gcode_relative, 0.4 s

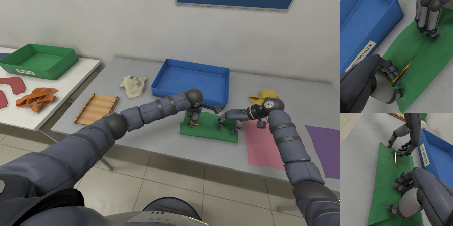R 536 -210 45, -16 7 -98, 38 93 0, 40, tips 15 19 124, 21 74 125, 4 74 125, -12 75 122, -28 77 109. L 543 -38 46, -29 9 -95, -91 27 31, 30, tips 15 -25 124, 21 -69 125, 4 -69 125, -13 -70 122, -28 -72 109. Base. Head 10 52. Camera 124 13 648, 60 11 -79, 17 -98 0

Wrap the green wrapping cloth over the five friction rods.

T1 G91 G1 X0.1 Y-0.2 Z9.3 A-0.4 B-0.6 C-1.0 S41.8
T1 M100 (middle) 0.0 1.9 0.0
T1 M100 (ring) 0.0 2.2 0.0
T1 M100 (little) -0.1 2.0 0.0
T2 G91 G1 X1.1 Y2.2 Z9.2 A-0.3 B-1.1 C-0.5 S32.3
T2 M100 (thumb) -0.2 2.7 0.0
T2 M100 (index) 0.0 -1.9 0.0
T2 M100 (middle) 0.0 -0.9 0.0
T2 M100 (ring) 0.0 -0.9 0.0
T2 M100 (little) 0.0 -1.8 0.0
